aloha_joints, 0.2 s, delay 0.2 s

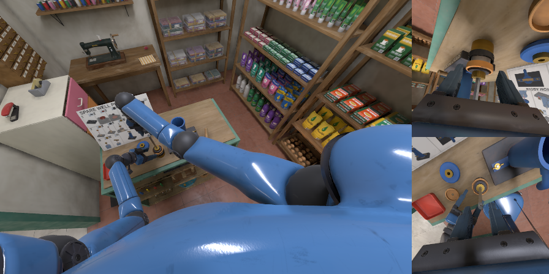R joints -40 58 42 0 -100 -136, 576 196 285, 0 -1 -100, -8 -100 1, 34. L joints 21 6 85 43 -79 -76, 545 233 110, 44 -55 -71, 78 62 0, 66. Torso joints 820. Base. Camera 97 -16 901, 51 -13 -85, -24 -97 0
[0.365, 0.106, 1.490, 0.757, -1.376, -1.333, 0.70, -0.694, 1.004, 0.740, -0.005, -1.747, -2.365, 0.36, 0.820, 0.000, 0.000, 0.000]

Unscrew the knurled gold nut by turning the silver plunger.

[0.283, 0.143, 1.441, 0.744, -1.312, -1.280, 0.28, -0.690, 0.995, 0.646, 0.000, -1.638, -2.352, 0.06, 0.820, 0.000, 0.000, 0.000]
